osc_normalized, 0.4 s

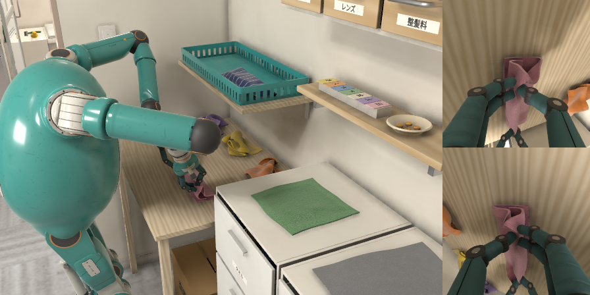R 374 -88 53, 33 23 -92, -94 1 -33, 0, tips 0 -8 144, 12 9 145, -12 8 145. L 373 87 52, 32 -24 -92, 94 0 33, 0, tips 0 9 144, 12 -8 145, -12 -8 145. Base. Camera -68 -1414 868, 34 83 -43, 92 -39 -3

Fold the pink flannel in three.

[0.129, -0.002, 0.155, -0.042, 0.096, -0.012, 1.00, 0.000, 0.000, 0.000, 0.000, 0.000, 0.000, 0.000, 0.000, 0.000, 0.123, -0.004, 0.162, 0.044, 0.101, 0.010, 1.00, 0.000, 0.000, 0.000, 0.000, 0.000, 0.000, 0.000, 0.000, 0.000, 0.000, 0.000, 0.000]
